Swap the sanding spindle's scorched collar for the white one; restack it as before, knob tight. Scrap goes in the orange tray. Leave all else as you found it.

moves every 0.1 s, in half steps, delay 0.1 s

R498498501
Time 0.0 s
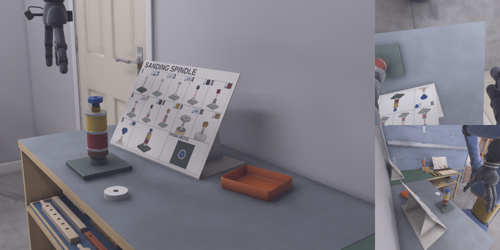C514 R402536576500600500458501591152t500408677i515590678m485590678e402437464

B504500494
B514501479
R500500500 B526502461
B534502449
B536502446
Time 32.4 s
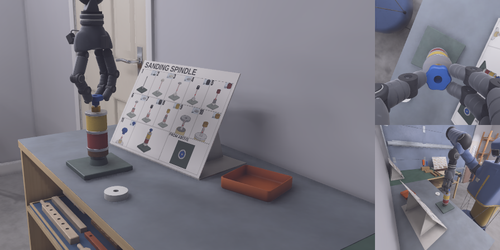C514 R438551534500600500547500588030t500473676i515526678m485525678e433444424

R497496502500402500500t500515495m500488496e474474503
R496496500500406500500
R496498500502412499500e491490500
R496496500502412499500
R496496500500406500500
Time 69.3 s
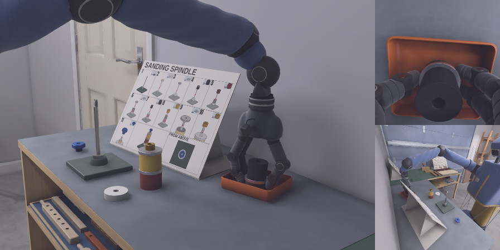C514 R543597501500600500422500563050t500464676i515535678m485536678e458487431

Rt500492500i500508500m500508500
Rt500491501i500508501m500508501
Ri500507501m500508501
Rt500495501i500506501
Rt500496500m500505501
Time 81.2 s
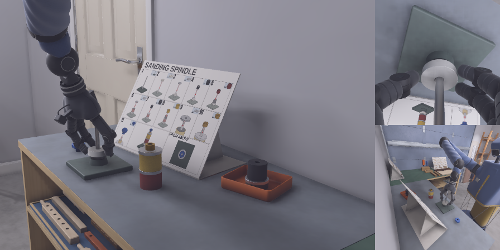C514 R438588533521593531418500558058t500460676i515540677m485540678e450466411

hold
hold
hold
hold
R488480486
R476462470
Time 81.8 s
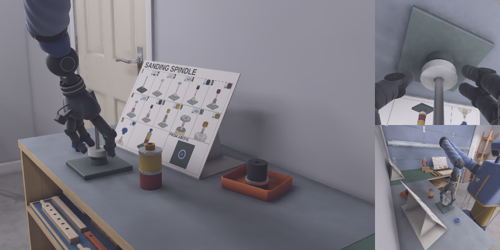C514 R438588533521593531418500558069t500453676i515545677m485545678e450466411

R465448458e478466453
R466446452e472462447
R483446457498500501500
R508450461495500503500
R539450460493502504500t500503500i500498501m500497500
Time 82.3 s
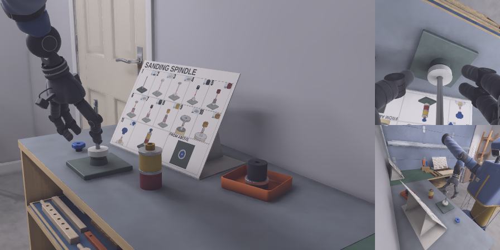C514 R432574521522593531418500558069t500453676i515545677m485545678e443457399

R565448456491502505500t500502500m500499500
R580450459492502507500t500503500i500498500m500498500e485496442
R589454462492502507500t500500501i500499500e486496455
R593460466491502505500t500500501e492500470
R595468469491502505500t500499500e497502483
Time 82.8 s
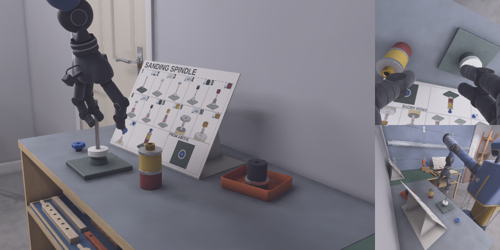C514 R452562510517596524419499559066t500455677i515543678m485543678e439455383

R598474474491502505500e501502497
R599480476490502503500e504504507
R601486480490502503500e508504518
R604490480490502503500e510504526
R604494485493502504500e513506536
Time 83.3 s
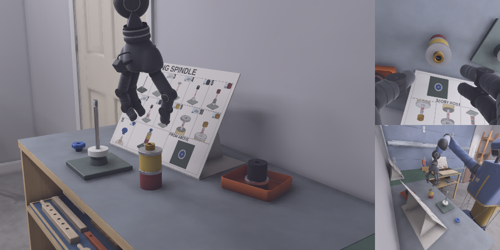C514 R480556503512598517420499560066t500455677i515543678m485543678e439455383

R603502488493502504500e515510547
R605508491492502502500
R603512495492502502500
R604516497490504503500
R602524498490502503500e524524587
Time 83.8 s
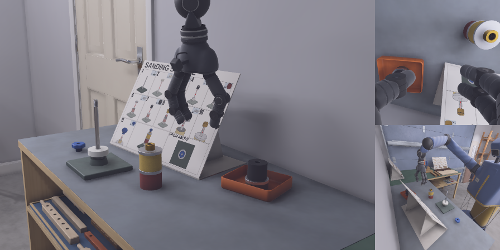C514 R509558500506599510421499561066t500455677i515543678m485543678e443458396

R599530501492502502500e524530595
R597538505492502502500
R592546508492502502500
R584550510492502502500
R560550510493502499500
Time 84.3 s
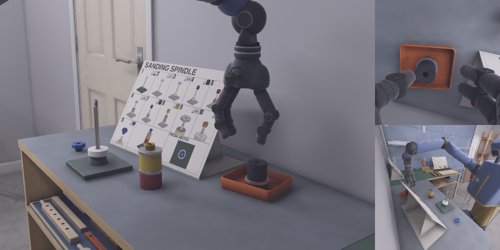C514 R536568500501600503422498562066t500455677i515543678m485543678e450467421

R536544507495502498500
R515524503
hold
R497498502499500498500
hold
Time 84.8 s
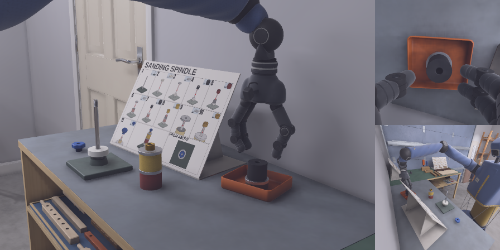C514 R544575501500600501423500563066t500455677i515543678m485543678e453477434

hold
R499522503
R497546502
R497566502
R497568502
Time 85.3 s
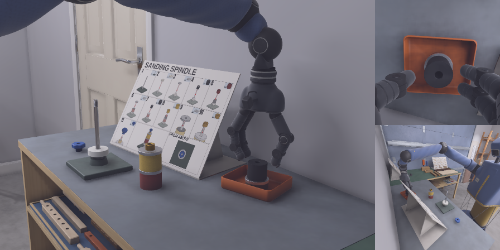C514 R543583502500600500422500563066t500455677i515543678m485543678e454479434

R497558502e514534501
R497544502
R497520502
hold
R497498499
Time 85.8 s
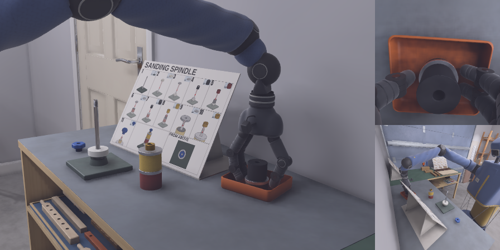C514 R543595502500600500422500563066t500455677i515543678m485543678e457486432

hold
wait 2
Rt500505500i500495500m500495500
hold
Rt500505500i500495500m500495500
Rt500505500i500495500m500495500
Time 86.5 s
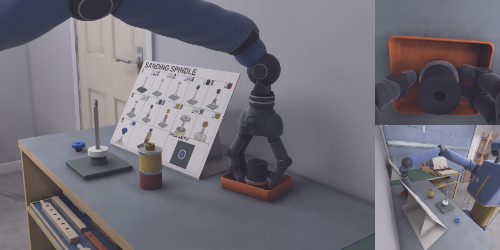C514 R543595502500600500422500563060t500458677i515540678m485540678e457486431

Rt500505500i500495500m500495500
Rt500505500i500495500m500495500
Rt500501500i500499500m500499500
Rt500504499i500497499m500497499
Rt500508498i500494498m500494498
Rt500511497i500492498m500492498
Rt500510498
Rt500510498i500492499m500492499
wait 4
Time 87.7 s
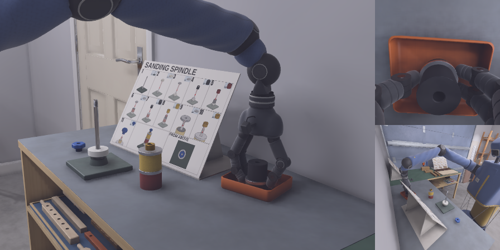C514 R543595502500600500422500563050t500463676i515536678m485535678e457486431

R497494499
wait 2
R497496502
hold
R497494502
R498480501
R497462502
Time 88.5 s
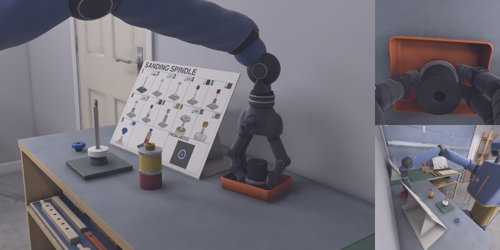C514 R543594502500600500422500563050t500463676i515536678m485535678e457486431

R494444501
R488432502
R473428501500498500500
R460426502
R442424503
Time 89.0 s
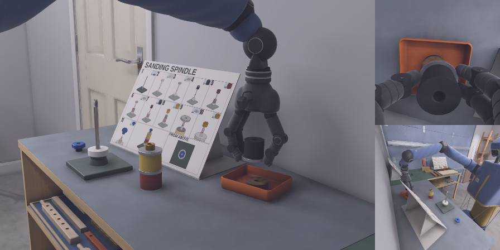C514 R540579502501600501422500563050t500463676i515536678m485535678e454478430

R426422507498498501500
R415428511e472444475
R409434514e472448475
R409440517499498503500e475456475
R407444518e474460478
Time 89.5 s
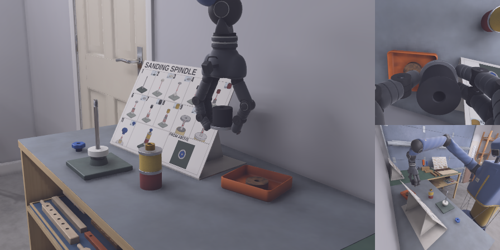C514 R519560504501600500421501562050t500463676i515536678m485535678e446461420

R404448525501498502500e463446487
R400452526e460446490
R399456529499498503500e470462492
R400462531e478474494
R400466534e481478495
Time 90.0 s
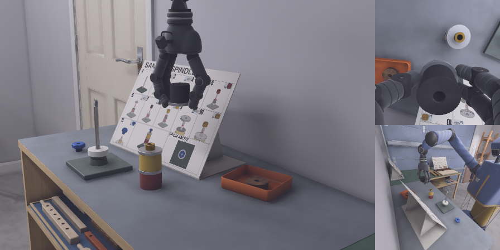C514 R493548509501600500420501560050t500463676i515536678m485535678e436447414

R399468536501498502500e471468502
R396474540e463460512
R396478543e469470515
R399484545499498503500e485486518
R403492548e494494522
